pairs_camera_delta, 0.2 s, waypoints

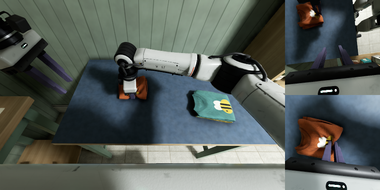R -52 1 569, 0 47 88, 7 88 -47, 10. L -288 -38 407, 26 56 79, -1 81 -58, 48. Base. Head 0 54. Camera 480, 0 -58 -81

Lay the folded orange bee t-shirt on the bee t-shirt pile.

R: position x=+0 y=+0 z=+4 rotation rx=-0.4 ry=-0.1 rz=+0.1 grip=-3 | L: position x=+0 y=+0 z=+0 | base forward=+0 left=+0 turn_left=+0.0
